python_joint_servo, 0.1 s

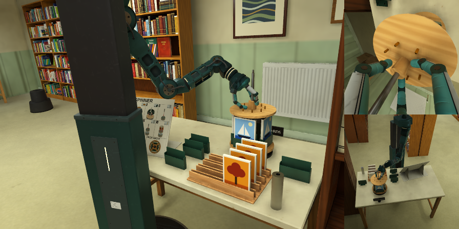R joints 55 22 93 -47 -77 -100, 303 -495 972, 16 -47 -87, 68 69 -25, 48, tips 0 -33 153, 28 16 153, -28 16 153. Torso joints 746. Base. Camera -884 -548 1333, 88 34 -32, 33 -94 -8
arm.servo_j([0.965, 0.378, 1.629, -0.824, -1.345, -1.738])
arm.gripper.move(0.048)
arm.move_thumb(0.000, -0.033, 0.153)
arm.move_index(0.028, 0.016, 0.153)
arm.move_middle(-0.028, 0.016, 0.153)
torso.move(0.746)
base.move(0.000, 0.000, 0.000)

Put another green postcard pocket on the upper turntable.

arm.servo_j([0.965, 0.382, 1.638, -0.822, -1.355, -1.748])
